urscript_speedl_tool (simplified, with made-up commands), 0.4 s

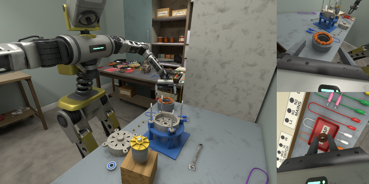R -368 343 -80, -1 94 -34, -100 0 3, 31. L 173 354 812, -11 30 -95, -99 -1 12, 110. Base. Camera 426, -1 39 92, 100 2 0

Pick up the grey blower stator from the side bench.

right: speedl(in_tool([-0.008, -0.003, 0.026, 0.00, 0.00, 0.00]), a=5)
right: rq_move(255)
left: speedl(in_tool([-0.007, 0.001, 0.019, 0.00, 0.00, 0.00]), a=5)
left: rq_move(1)
set_base([0.000, 0.000, 0.000])
